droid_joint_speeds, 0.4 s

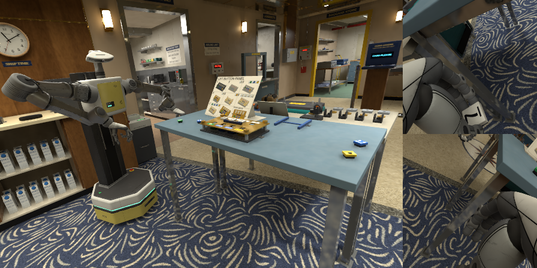R joints 81 91 -125 145 20 -19 47, 397 -241 790, 0 0 -100, 50 87 0, 43, tips 14 21 134, 26 81 135, 7 81 135, -11 44 71. L joints 27 75 -61 134 17 -71 90, 508 333 732, 0 0 -100, -98 -21 0, 27, tips 15 -29 134, 26 -71 136, 7 -72 135, -11 -46 60. Torso joints 609. Base. Camera 1364 -1093 1196, -40 85 -33, 91 40 -9

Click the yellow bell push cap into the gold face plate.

[0.04, 0.01, -0.02, 0.02, 0.03, -0.01, -0.01, 0.58, 0.000, 0.000, 0.000, 0.000, 0.000, 0.000, 0.000, 0.000, 0.000, 0.000, 0.000, 0.000, 0.01, 0.01, 0.00, 0.01, 0.01, -0.01, 0.00, 0.89, 0.000, 0.000, 0.000, 0.000, 0.000, 0.000, 0.000, 0.000, 0.000, 0.000, 0.000, 0.000, 0.084, 0.000, 0.000, 0.000]
